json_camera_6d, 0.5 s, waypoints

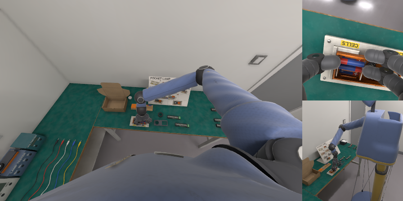R -76 213 954, -2 57 82, -100 4 -6, 37, tips 0 -31 159, 15 28 160, -15 28 160. Base. Head -5 55. Camera 934, 0 -57 -82
{"arm": {"position": [-0.076, 0.213, 0.954], "rotation": [0.068, 0.821, -0.567, -0.997, 0.042, -0.059], "gripper": 0.037, "thumb": [0.000, -0.031, 0.159], "index": [0.015, 0.028, 0.160], "middle": [-0.015, 0.028, 0.160]}, "base": [0.000, 0.000, 0.000], "head": [-0.087, 0.960]}

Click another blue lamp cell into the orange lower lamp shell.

{"arm": {"position": [-0.076, 0.213, 0.954], "rotation": [0.068, 0.821, -0.567, -0.997, 0.042, -0.059], "gripper": 0.034, "thumb": [0.000, -0.029, 0.158], "index": [0.015, 0.029, 0.160], "middle": [-0.015, 0.028, 0.160]}, "base": [0.000, 0.000, 0.000], "head": [-0.087, 0.960]}
